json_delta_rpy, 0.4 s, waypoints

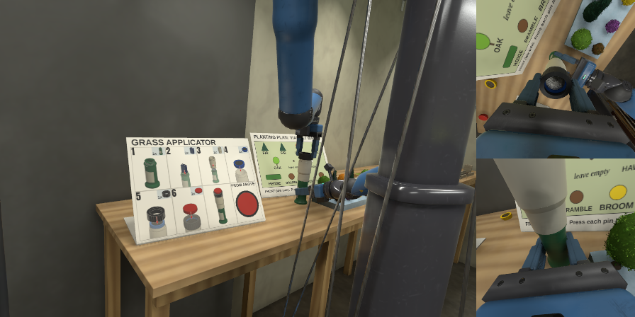R 487 -54 51, 84 45 -31, 47 -88 0, 41. L 488 -53 209, -1 0 -100, -79 -62 0, 56. Base. Camera -559 440 372, 96 -19 -18, -18 -98 7

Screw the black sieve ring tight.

{"right": {"position": {"x": -0.1, "y": -0.1, "z": -0.1}, "rotation": {"roll": -0.2, "pitch": 0.0, "yaw": 0.0}, "grip": 0.33}, "left": {"position": {"x": 0.3, "y": -0.1, "z": -0.3}, "rotation": {"roll": 0.0, "pitch": 0.0, "yaw": -42.1}, "grip": 0.49}, "base": {"forward": 0.1, "left": 0.1, "turn_left": 0.0}}
